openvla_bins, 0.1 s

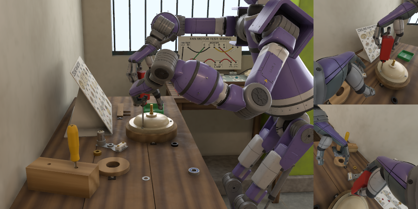R -58 -86 1214, 2 97 23, -89 12 -43, 36, tips 17 13 124, 27 62 125, 8 66 124, -10 43 55. L -29 1 1102, 20 70 69, 91 13 -39, 47, tips 16 -4 124, 15 -89 126, 6 -43 74, -10 -40 66. Base. Camera 509, 1 -96 -29

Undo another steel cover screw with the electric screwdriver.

128 128 128 128 128 128 57 128 128 128 128 128 128 128 128 128 128 128 128 128 128 128 128 128 128 124 128 128 128 128 128 128 128 128 128 128 128 128 128 128 128
